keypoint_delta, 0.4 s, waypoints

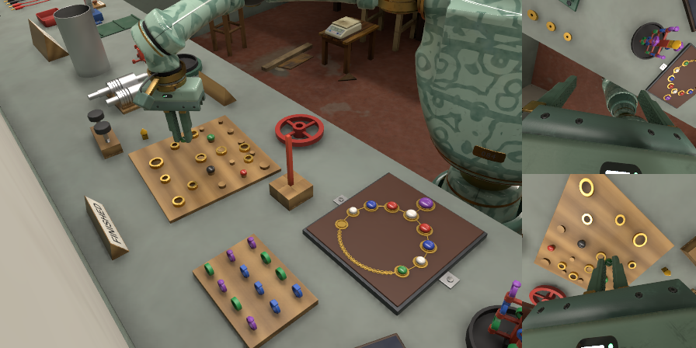R -203 507 708, 0 100 0, -99 0 14, 13. L 437 362 289, 0 100 0, -82 0 57, 110. Base. Camera 1450, -6 66 75, 100 8 0

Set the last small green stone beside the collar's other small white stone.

R601467398496501501506501503 L500501500 B500500500
